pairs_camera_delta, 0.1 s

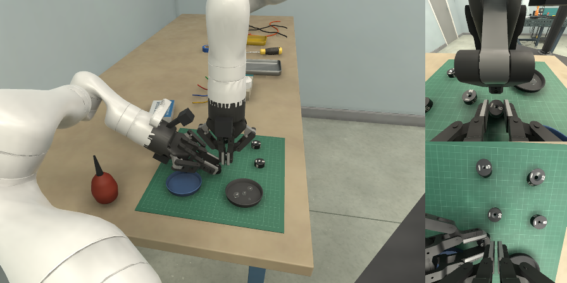R 31 29 659, 2 82 57, 99 8 -14, 4. L -10 49 681, 87 47 17, -16 57 -81, 24. Camera 1307, -2 -82 -57

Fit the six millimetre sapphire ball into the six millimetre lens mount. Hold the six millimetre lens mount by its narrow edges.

R: position x=-6 y=+1 z=+2 rotation rx=+0.0 ry=+0.0 rz=-0.1 grip=-4 | L: position x=+0 y=+0 z=+0 grip=-2
